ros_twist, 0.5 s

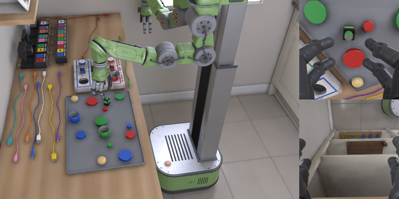R 188 -543 -4, 0 0 -100, 0 100 0, 126, tips 18 -74 147, 18 74 147, -18 74 147, -18 -74 147. L 521 196 84, 0 0 -100, 52 86 0, 45, tips 18 31 147, 18 -31 146, -18 -31 147, -18 31 147. Base. Camera 551 1483 1157, -15 -74 -66, -98 17 3

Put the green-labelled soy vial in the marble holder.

right_twist: {linear: {x: 0.000, y: 0.000, z: 0.000}, angular: {x: 0.00, y: 0.00, z: 0.00}}
right_gripper: {position: 0.126}
right_thumb: {thumb_x: 0.000, thumb_y: 0.000, thumb_z: 0.000}
right_index: {index_x: 0.000, index_y: 0.000, index_z: 0.000}
right_middle: {middle_x: 0.000, middle_y: 0.000, middle_z: 0.000}
right_ring: {ring_x: 0.000, ring_y: 0.000, ring_z: 0.000}
left_twist: {linear: {x: -0.002, y: -0.001, z: -0.085}, angular: {x: 0.00, y: 0.00, z: -0.05}}
left_gripper: {position: 0.022}
left_thumb: {thumb_x: 0.000, thumb_y: -0.028, thumb_z: 0.000}
left_index: {index_x: 0.000, index_y: 0.028, index_z: 0.000}
left_middle: {middle_x: 0.000, middle_y: 0.026, middle_z: 0.000}
left_ring: {ring_x: 0.000, ring_y: -0.026, ring_z: 0.000}
cmd_vel: {linear: {x: 0.000, y: 0.000}, angular: {z: 0.000}}
